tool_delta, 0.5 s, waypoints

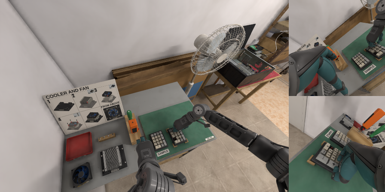R 234 765 273, 6 100 2, -95 6 -31, 10, tips 17 29 107, 18 64 107, 7 44 74, -10 40 66. L 16 552 88, 0 100 0, 23 0 -97, 96, tips 15 12 123, 21 -106 124, 4 -106 125, -13 -107 122. Base. Camera 800, 0 81 59, 100 0 0

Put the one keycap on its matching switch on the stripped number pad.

R476437489499502542501t500500500i499501502m500500500r500500500 L500500500
